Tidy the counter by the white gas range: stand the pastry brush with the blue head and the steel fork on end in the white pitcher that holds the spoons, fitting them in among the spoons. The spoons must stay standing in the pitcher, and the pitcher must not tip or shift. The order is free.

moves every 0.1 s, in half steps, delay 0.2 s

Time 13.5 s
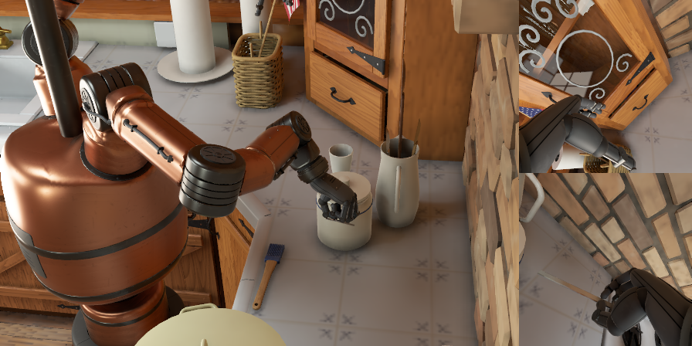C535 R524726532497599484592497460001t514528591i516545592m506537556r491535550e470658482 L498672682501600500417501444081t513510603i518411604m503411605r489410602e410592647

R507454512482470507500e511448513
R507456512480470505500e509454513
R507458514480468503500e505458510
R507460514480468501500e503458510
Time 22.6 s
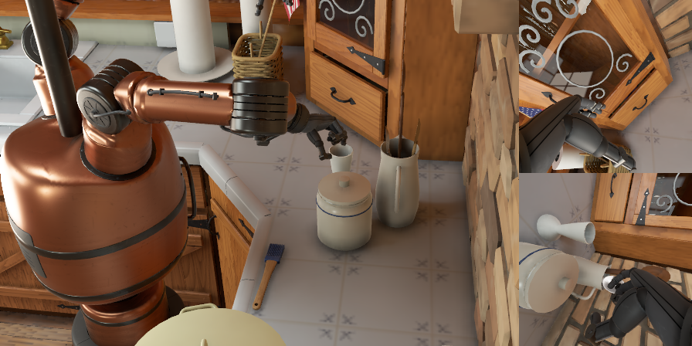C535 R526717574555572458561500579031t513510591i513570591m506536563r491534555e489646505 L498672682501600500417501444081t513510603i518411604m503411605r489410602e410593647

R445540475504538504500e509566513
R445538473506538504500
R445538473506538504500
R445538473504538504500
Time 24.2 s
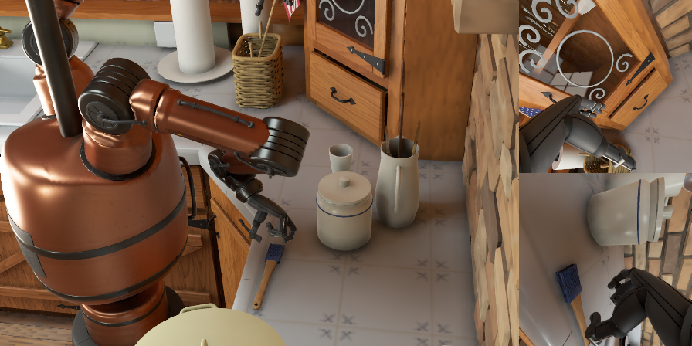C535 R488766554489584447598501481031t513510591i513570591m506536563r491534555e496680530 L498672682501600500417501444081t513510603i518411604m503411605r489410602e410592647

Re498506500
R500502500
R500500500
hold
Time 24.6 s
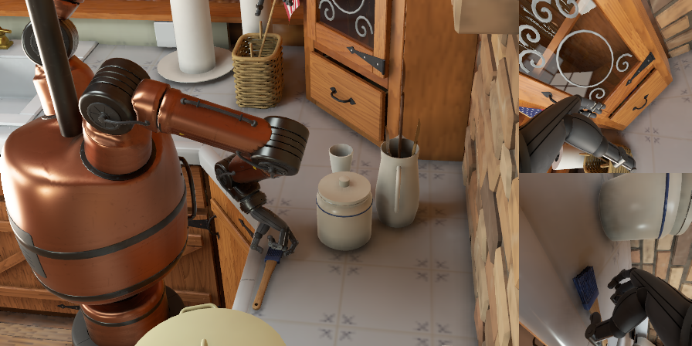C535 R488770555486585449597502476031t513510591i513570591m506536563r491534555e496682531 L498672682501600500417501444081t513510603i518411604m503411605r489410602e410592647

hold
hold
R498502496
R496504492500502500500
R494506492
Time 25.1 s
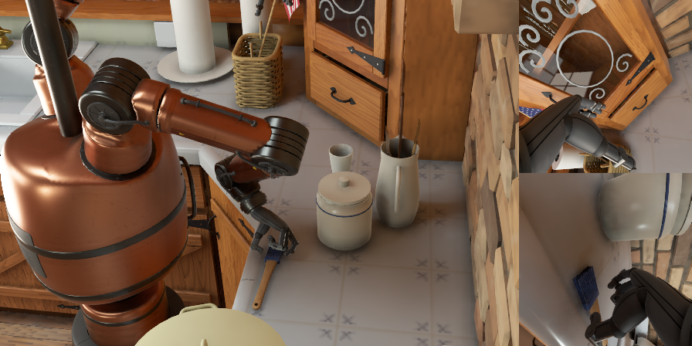C535 R488771554486585449597502476031t513510591i513570591m506536563r491534555e496682531 L498672682501600500417501444081t513510603i518411604m503411605r489410602e410592647

R496508494
R498508496
R498510498
R500510500
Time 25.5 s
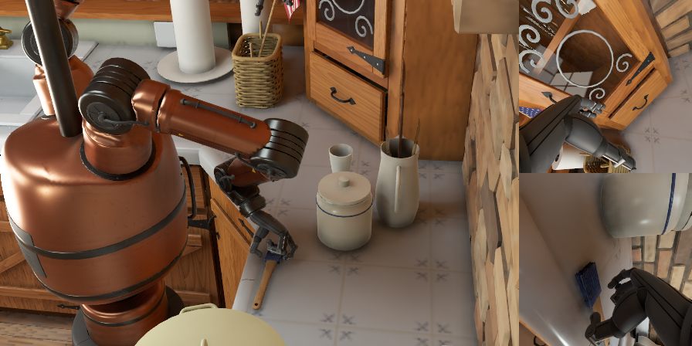C535 R488772553485585449597502475031t513510591i513570591m506536563r491534555e496683530 L498672682501600500417501444081t513510603i518411604m503411605r489410602e410592647

R500510500
R500510498
R500510500
R500510500
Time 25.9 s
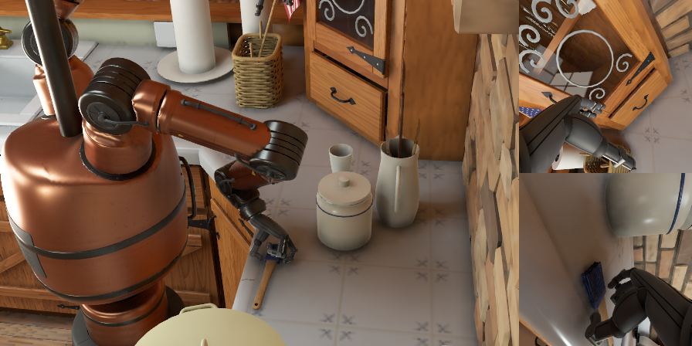C535 R488775553485585449597502475031t513510591i513570591m506536563r491534555e495684531 L498672682501600500417501444081t513510603i518411604m503411605r489410602e410592647

R498512500
R500498500
R500498500t500499500
hold
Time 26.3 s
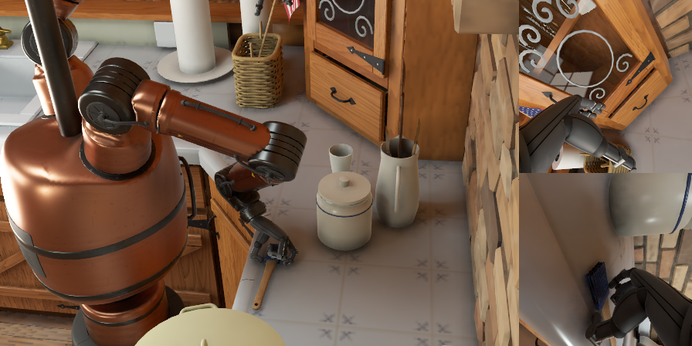C535 R488776553485585449597502475031t513510591i513570591m506536563r491534555e495685531 L497672682501600500417501444081t513510603i518411604m503411605r489410602e410592647

hold
hold
hold
Rt501504500i501495501
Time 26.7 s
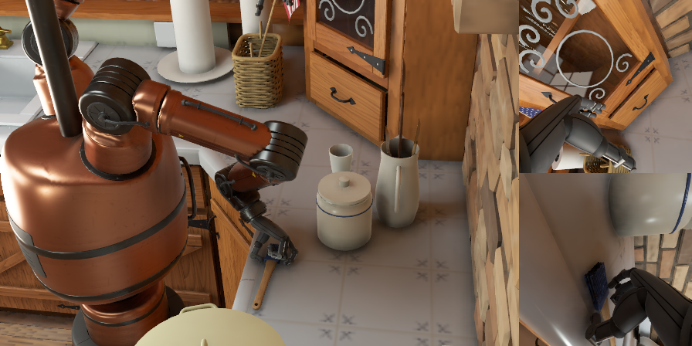C535 R488776553485585449597502475032t513509591i513570591m506536563r491534555e495685531 L498672682501600500417501444081t513510603i518411604m503411605r489410602e410592647

Rt501505499i501495500
R498500500t501505500
Rt500505500i500495500
Ri500495500
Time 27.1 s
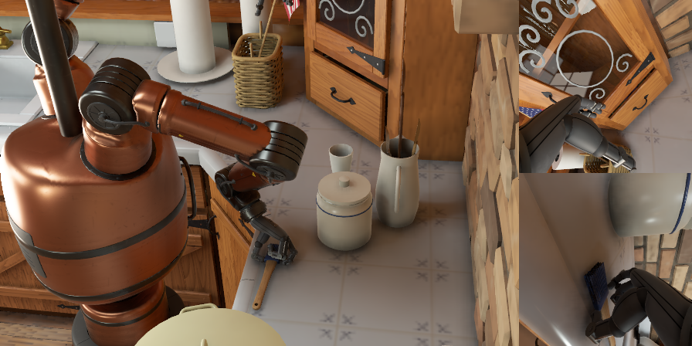C535 R488776553485585449597502475026t513513590i513566591m506536563r491534555e495684531 L498672682501600500417501444081t513510603i518411604m503411605r489410602e410592647

hold
Ri501495500
Rt500499500i500498500
Rt500502499i501496499m500500498r500500499
Rt500506498i501493497m500500497r500500497
hold
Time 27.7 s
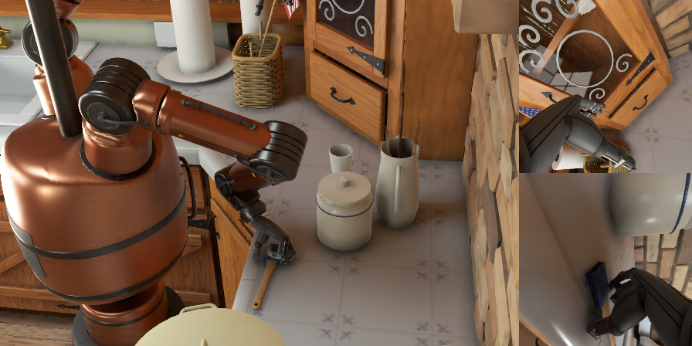C535 R488776553485585449597502475021t513515591i514562591m506536563r491534555e495685531 L498672682501600500417501444081t513510603i518411604m503411605r489410602e410592647

R500502500t501507498i501493498m500500497
Rt501504500i501496500m500500497r500500498
R500502500i500496500r500500498
Rt500504499m500500497r500500498
Rt501505498i501494499r500500498
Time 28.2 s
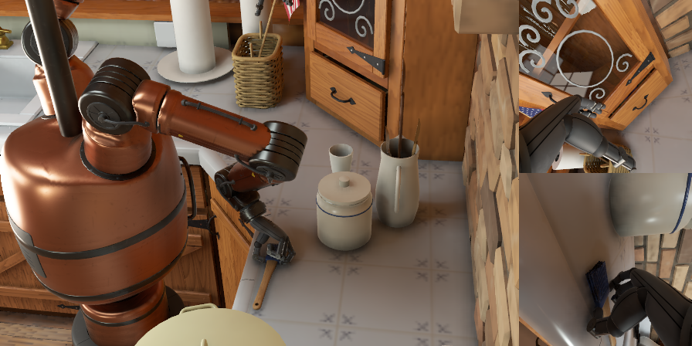C535 R487776553485585449597502475019t513517590i514560590m506536558r491534552e495685531 L498672682501600500417501444081t513510603i518411604m503411605r489410602e410592647

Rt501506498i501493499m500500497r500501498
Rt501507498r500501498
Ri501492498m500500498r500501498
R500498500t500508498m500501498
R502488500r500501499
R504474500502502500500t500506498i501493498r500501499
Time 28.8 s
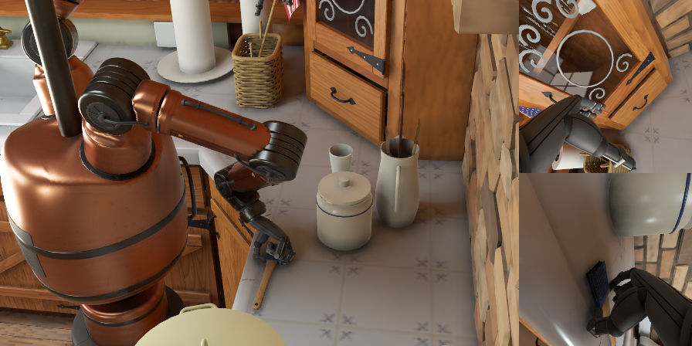C535 R487776553485585449597502475019t514517590i514560591m506537554r491535548e495685532 L498672682501600500417501444081t513510603i518411604m503411605r489410602e410592647

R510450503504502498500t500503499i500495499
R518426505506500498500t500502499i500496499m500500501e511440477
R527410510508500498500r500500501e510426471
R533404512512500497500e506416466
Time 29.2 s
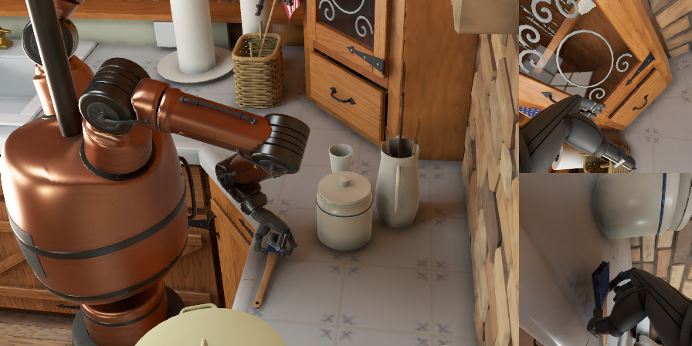C535 R489768553485586451597502474020t514517590i514561592m506538553r491536547e496680530 L498672682501600500417501444081t513510603i518411604m503411605r489410602e410592647

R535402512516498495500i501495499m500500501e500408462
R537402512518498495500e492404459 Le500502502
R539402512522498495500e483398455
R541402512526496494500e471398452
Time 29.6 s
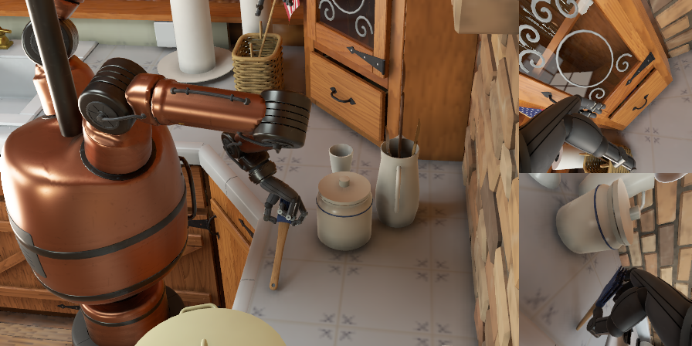C535 R497745557489592462597502476020t514517590i514561592m506537554r491536548e497657521 L498672682501600500417501444081t513510603i518411604m503411605r489410602e410592647

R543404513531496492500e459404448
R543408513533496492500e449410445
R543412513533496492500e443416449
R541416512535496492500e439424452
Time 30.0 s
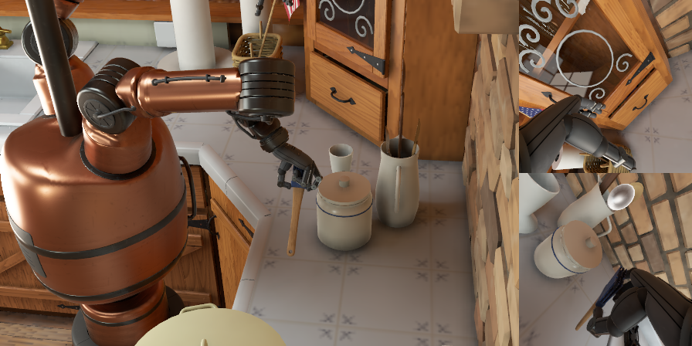C535 R505727560493598480598502479020t514517590i514561592m506537554r491536548e492640512 L498672682501600500417501444081t513510603i518411604m503411605r489410602e410592647

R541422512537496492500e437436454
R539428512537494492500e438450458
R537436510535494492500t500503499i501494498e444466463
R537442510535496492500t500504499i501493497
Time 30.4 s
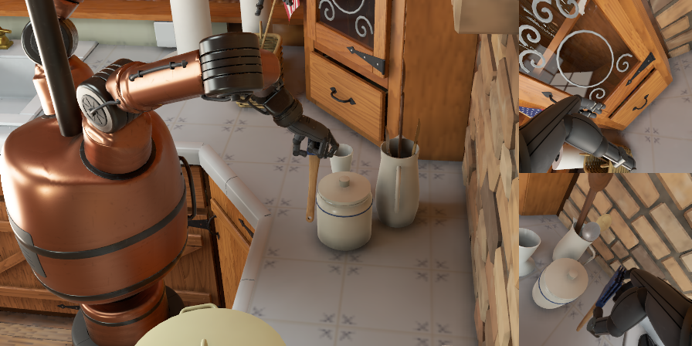C535 R514710564498600506598502482020t514517590i514561592m506537554r491536548e479624502 L498672682501600500417501444081t513510603i518411604m503411605r489410602e410592647

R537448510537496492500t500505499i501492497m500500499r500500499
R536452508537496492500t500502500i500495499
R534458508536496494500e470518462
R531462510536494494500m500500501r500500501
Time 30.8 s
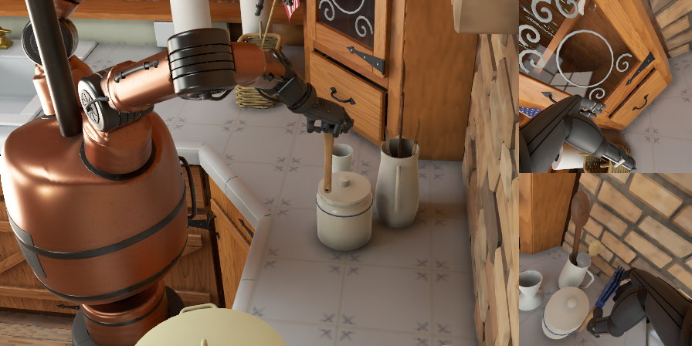C535 R523696568503594535599502487020t514517591i514561591m506537554r491536547e466618492 L498672682501600500417501444081t513510603i518411604m503411605r489410602e410592647

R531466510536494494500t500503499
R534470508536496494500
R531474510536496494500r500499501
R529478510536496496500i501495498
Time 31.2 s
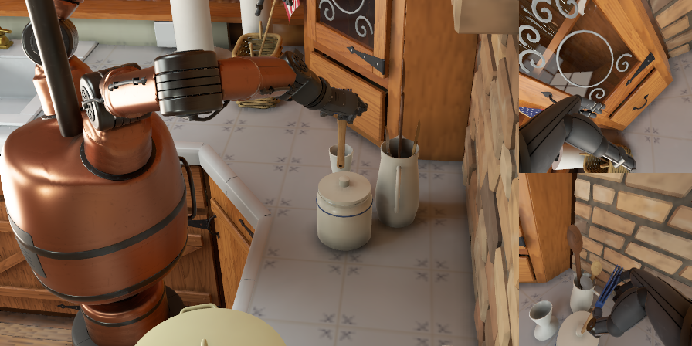C535 R530688571504581559600501491020t514517591i514561592m506537554r491536548e463625485 L498672682501600500417501444081t513510603i518411604m503411605r489410602e410592647

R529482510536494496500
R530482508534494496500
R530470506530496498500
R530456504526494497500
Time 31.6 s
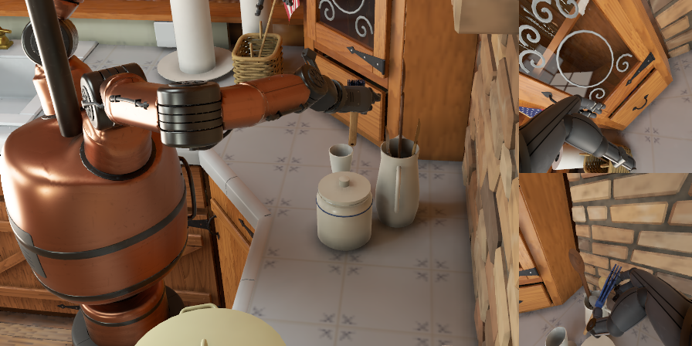C535 R537683575503562578600501496020t514517591i514561592m506538554r491535549e463635481 L498672682501600500417501444081t513510603i518411604m503411605r489410602e410592647

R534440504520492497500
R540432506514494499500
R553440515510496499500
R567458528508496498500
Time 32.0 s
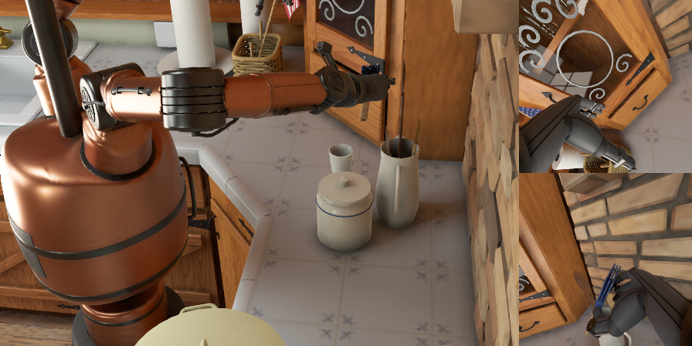C535 R545671576499549587600501500020t514516591i514561592m506538554r491535549e465622489 L498672682501600500417501444081t513510603i518411604m503411605r489410602e410592647

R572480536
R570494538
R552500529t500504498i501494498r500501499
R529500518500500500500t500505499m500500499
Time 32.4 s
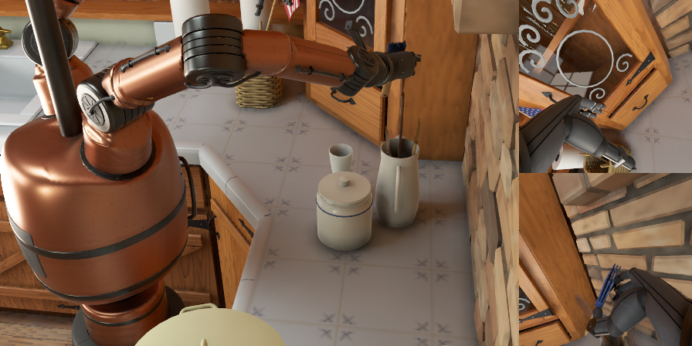C535 R560666583498545589600500502020t514516591i514561592m506538554r491535549e476617504 L498672682501600500417501444081t513510603i518411604m503411605r489410602e410592647

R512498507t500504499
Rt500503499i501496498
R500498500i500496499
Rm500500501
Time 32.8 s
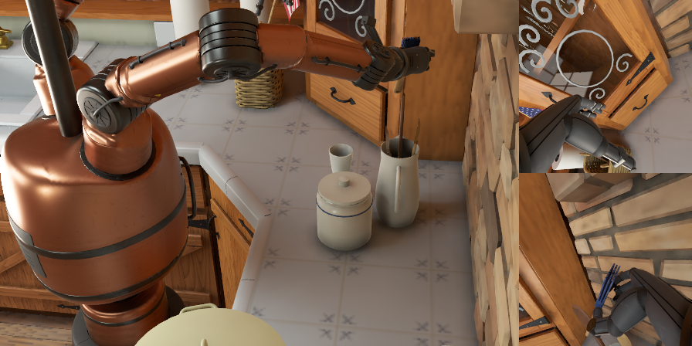C535 R564666586498545589600500503020t514517591i514561591m506538554r491536548e479617507 L498672682501600500417501444081t513510603i518411604m503411605r489410602e410592647

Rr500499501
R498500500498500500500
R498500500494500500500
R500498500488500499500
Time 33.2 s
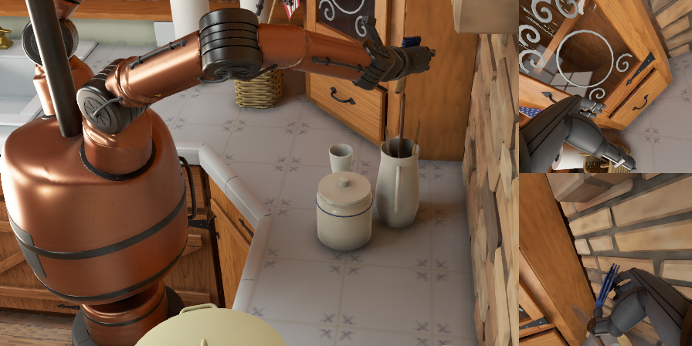C535 R564666586498546589600500502020t514517591i514561592m506538554r491535549e479617507 L498672682501600500417501444081t513510603i518411604m503411605r489410602e410592647

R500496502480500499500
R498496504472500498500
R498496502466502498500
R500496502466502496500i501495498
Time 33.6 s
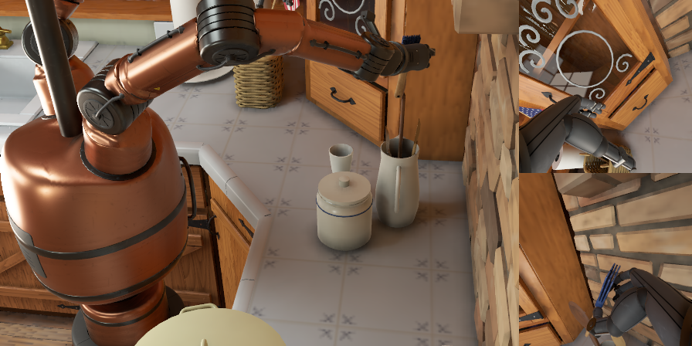C535 R564666586498558582600500502020t514517591i514561592m506538555r491535549e478610514 L498672682501600500417501444081t513510603i518411604m503411605r489410602e410592647

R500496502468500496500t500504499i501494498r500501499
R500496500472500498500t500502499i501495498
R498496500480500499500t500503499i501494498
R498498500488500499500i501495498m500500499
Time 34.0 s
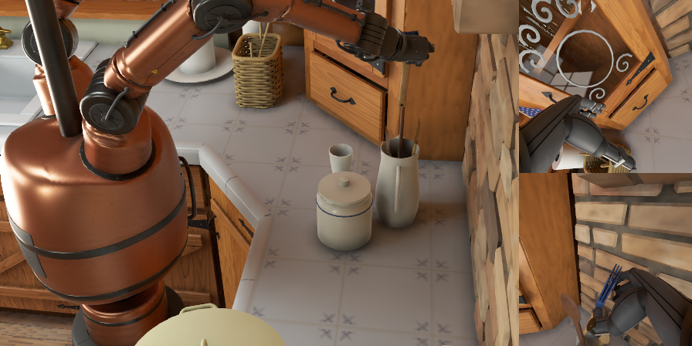C535 R564666585501574568600497502020t514517591i514561591m506538555r491536548e476603523 L498672682501600500417501444081t513510603i518411604m503411605r489410602e410592647

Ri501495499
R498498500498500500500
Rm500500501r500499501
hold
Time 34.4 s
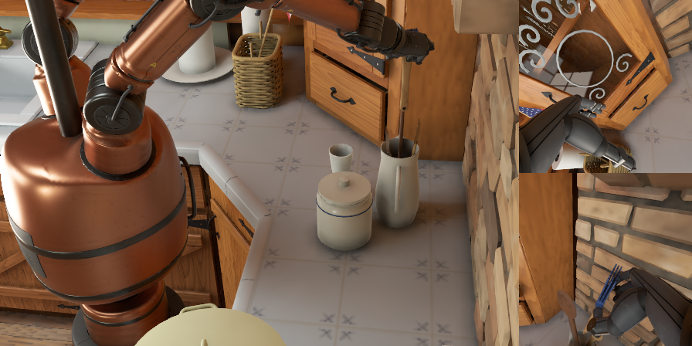C535 R564666585501578562600497502020t514517591i514561591m506538554r491536548e474600529 L498672682501600500417501444081t513510603i518411604m503411605r489410602e410592647

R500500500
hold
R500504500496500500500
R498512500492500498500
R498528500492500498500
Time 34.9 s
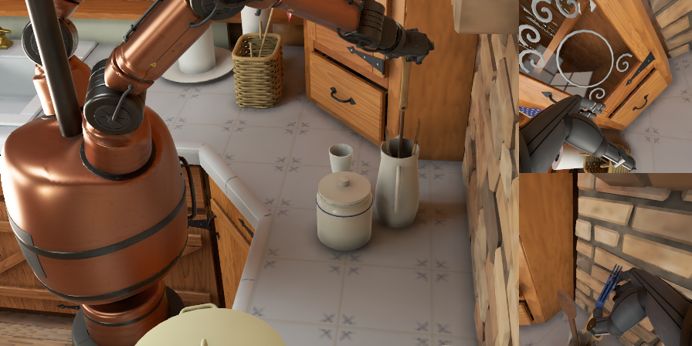C535 R564666585501579562600497502020t514517591i514561592m506538555r491535549e474599529 L498672682501600500417501444081t513510603i518411604m503411605r489410602e410592647

R498546500492500498500
R500560500
R500568498
R500572498
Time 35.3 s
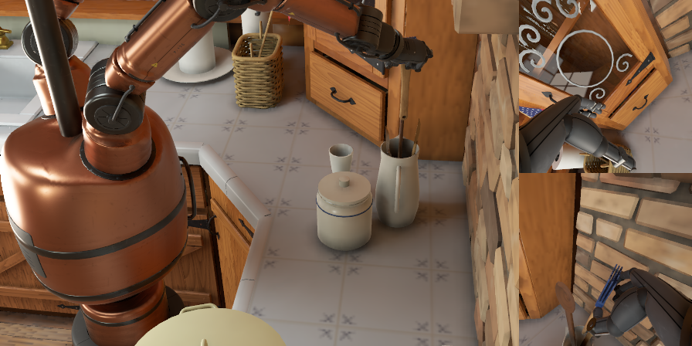C535 R564673585503582557600495502020t514517591i514561592m506538555r491535549e477603529 L498672682501600500417501444081t513510603i518411604m503411605r489410602e410592647

R500572498
R498568500
R498562500
R498552500
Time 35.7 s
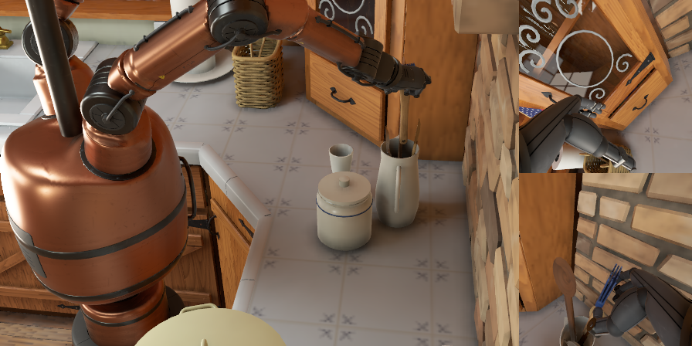C535 R564689585502582557600495502020t514517591i514561592m506538555r491535549e484614522 L498672682501600500417501444081t513510603i518411604m503411605r489410602e410592647

R500540498
R500526498
R498516500
R498508500
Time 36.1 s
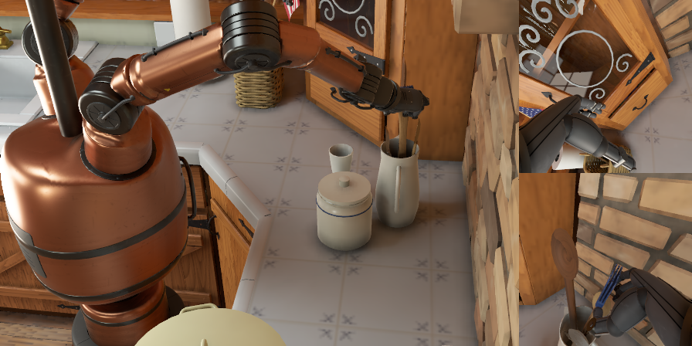C535 R564700585502582557600495503020t514517591i514561592m506538555r491535549e487622518 L498672682501600500417501444081t513510603i518411604m503411605r489410602e410592647

hold
hold
Rt500501500i500497499
Rt500501500i500499500
Rt500498500i500502500
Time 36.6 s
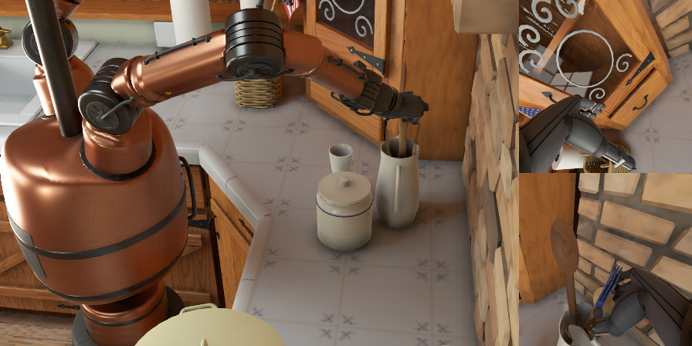C535 R564702585503582557600495503020t514517591i514561592m506538555r491535549e488623518 L498672682501600500417501444081t513510603i518411604m503411605r489410602e410592647

Rt500496500i500504500
Rt499493500i499507499m500500501r500500501
R500500500t498493500i499507499m500499504r500499504
Rt498497500i499504500m500499505r500499504
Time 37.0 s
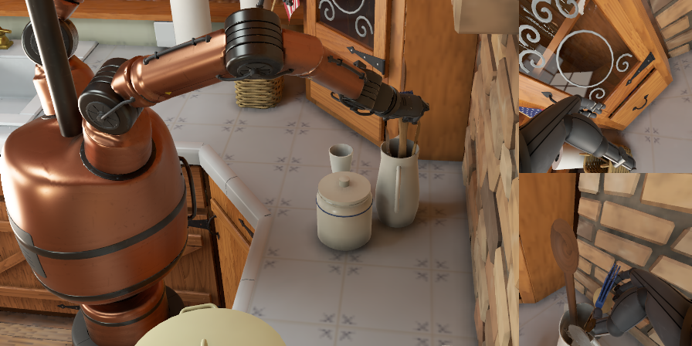C535 R564701585503582557600495503024t514514591i514564592m506538555r491535549e488623518 L498672682501600500417501444081t513510603i518411604m503411605r489410602e410592647

Rt500499500m500500505r500499504
Rm500500504r500500503
hold
R498498500r500500502
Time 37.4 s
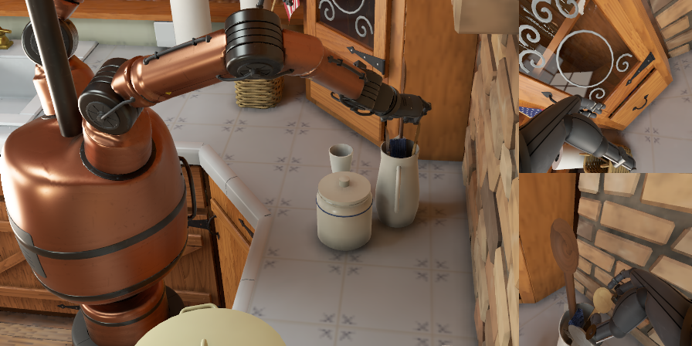C535 R564702585503582557600495503031t512509591i513569592m506537560r491534553e488623518 L498672682501600500417501444081t513510603i518411604m503411605r489410602e410592647

R498496498
R498492494
R499486484
R498476472
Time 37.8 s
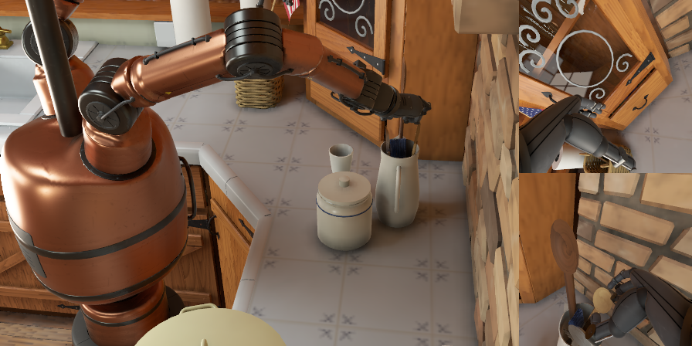C535 R564701584503582557600495503031t513509591i513569592m506537562r491534555e487622518 L498672682501600500417501444081t513510603i518411604m503411605r489410602e410592647

R497462454
R495450440
R494446426
R495448420
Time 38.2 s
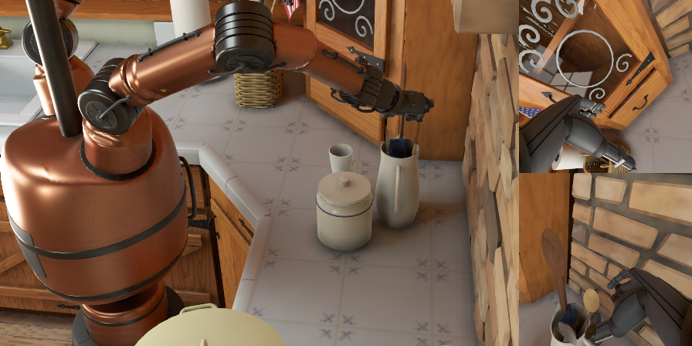C535 R564695577503582557600495502031t513509591i513569592m506537562r491534556e484618515 L498672682501600500417501444081t513510603i518411604m503411605r489410602e410592647

R494452422
R496460436
R497474456
R497486474
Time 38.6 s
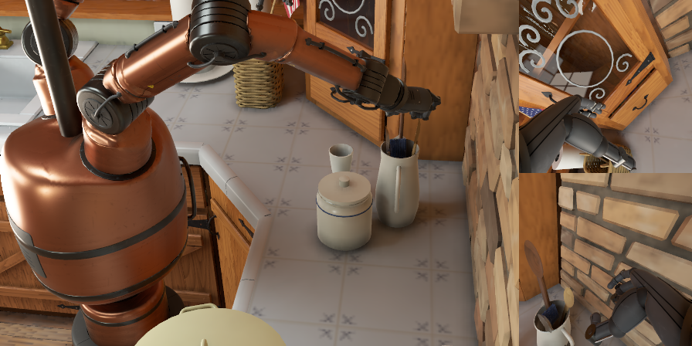C535 R563684560503582557600495502031t513509591i513569592m506537562r491534556e476611510 L498672682501600500417501444081t513510603i518411604m503411605r489410602e410592647

hold
R500498498
hold
hold
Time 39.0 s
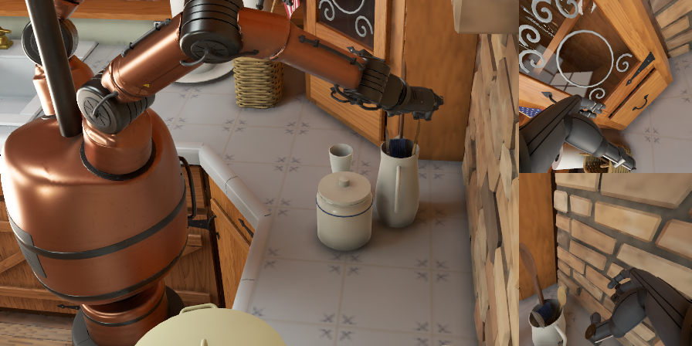C535 R562682555502582557600495503031t513509591i513569592m506537562r491534556e473609508 L498672682501600500417501444081t513510603i518411604m503411605r489410602e410592647

hold
hold
hold
hold
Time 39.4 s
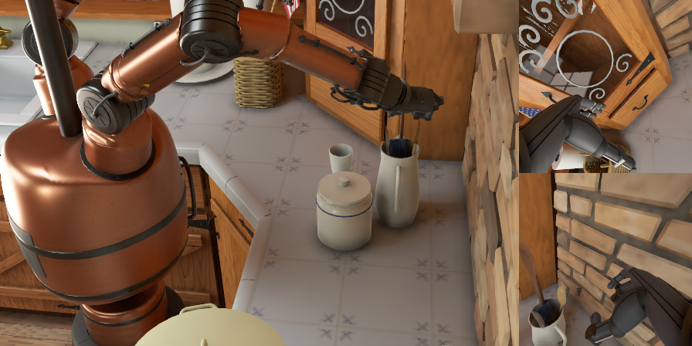C535 R563682555502582557600495503031t513509591i513569592m506537562r491534556e473609508 L498672682501600500417501444081t513510603i518411604m503411605r489410602e410592647

hold
hold
hold
hold
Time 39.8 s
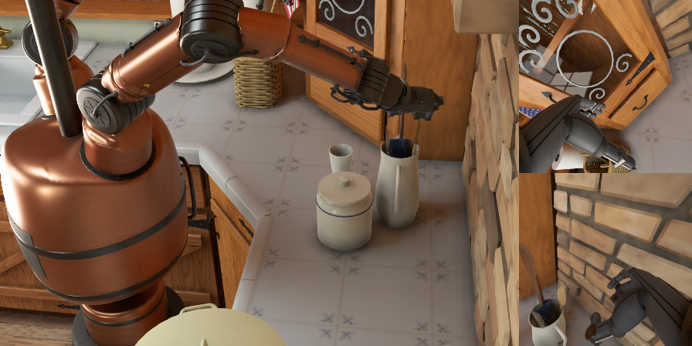C535 R563682556502582557600495503031t513509591i513569592m506537562r491534556e473609508 L498672682501600500417501444081t513510603i518411604m503411605r489410602e410592647

done
